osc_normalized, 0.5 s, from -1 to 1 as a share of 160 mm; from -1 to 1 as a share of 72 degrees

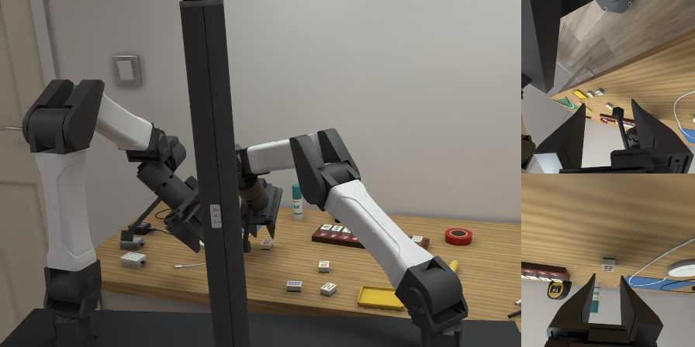R 544 49 42, 66 -12 -75, 17 99 -1, 41. L 329 142 113, 5 -66 -75, 68 57 -46, 75. Camera -769 -184 634, 94 16 -31, 15 -99 -6

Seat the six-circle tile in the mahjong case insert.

[0.033, 0.001, -0.057, 0.004, -0.005, 0.000, 0.09, 0.000, 0.000, 0.000, 0.000, 0.000, 0.000, -1.00]
